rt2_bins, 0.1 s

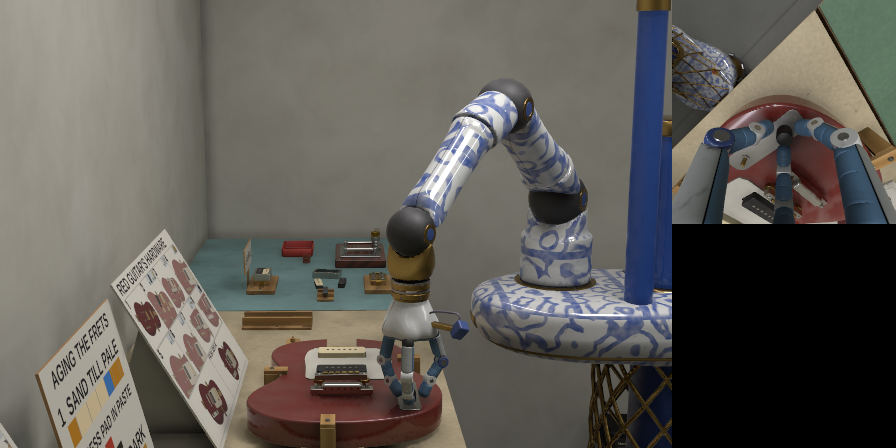R 381 448 72, 0 0 -100, 94 34 0, 28, tips 0 -22 147, 19 11 147, -19 11 147. Base. Camera 484 1850 600, 1 -98 -19, -100 -1 -1

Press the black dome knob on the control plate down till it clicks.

0 128 128 129 128 128 128 202 128 128 128 128 128 128 128 128 128 128 128 128
